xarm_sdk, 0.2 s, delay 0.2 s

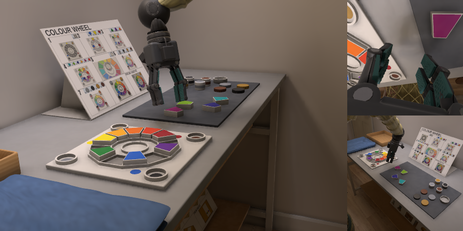R 689 -191 84, -27 16 -95, -50 -87 0, 58. Camera 143 639 343, 52 -80 -30, -85 -53 -3
arm.set_servo_cartesian([689.2, -190.9, 83.8, -179.9, 18.3, -29.8])
arm.set_gripper_position(439)

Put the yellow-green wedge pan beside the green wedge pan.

arm.set_servo_cartesian([706.8, -269.5, 82.8, -180.3, 18.3, -58.1])
